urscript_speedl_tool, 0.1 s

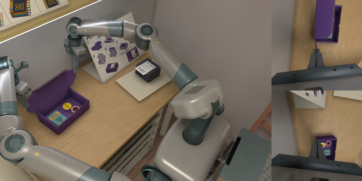R -241 922 980, -7 99 -12, 67 -4 -74, 2. L -422 922 727, 9 99 10, 92 -4 -40, 2. Base. Camera 1097, 7 73 68, 100 -10 0

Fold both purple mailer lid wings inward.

speedl(in_tool([0.000, 0.045, 0.006, 0.17, -0.02, 0.68]), a=5) # right
rq_move(255) # right
speedl(in_tool([0.000, 0.044, 0.001, 0.13, 0.01, -0.66]), a=5) # left
rq_move(255) # left
set_base([0.000, 0.000, 0.00])
